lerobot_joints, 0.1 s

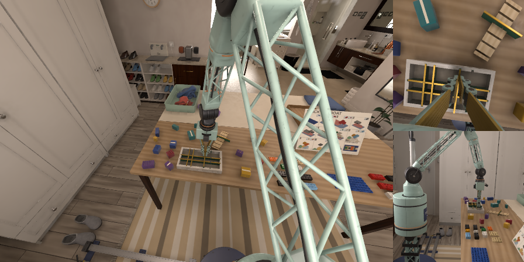R joints -21 42 120 1 18 20, 642 237 59, 0 0 -100, 0 -100 0, 4. Torso joints 147. Base. Camera 62 221 783, 73 10 -67, 13 -99 0
{"j1.pos": -21.0, "j2.pos": 41.8, "j3.pos": 120.0, "j4.pos": 0.8, "j5.pos": 18.1, "j6.pos": 20.3, "grip.pos": 2, "t1.pos": 147.0, "forward.pos": 0.0, "left.pos": 0.0, "turn_left.pos": 0.0}

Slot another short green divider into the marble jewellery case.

{"j1.pos": -21.1, "j2.pos": 42.3, "j3.pos": 120.1, "j4.pos": 0.8, "j5.pos": 17.5, "j6.pos": 20.4, "grip.pos": 0, "t1.pos": 147.0, "forward.pos": 0.0, "left.pos": 0.0, "turn_left.pos": 0.0}
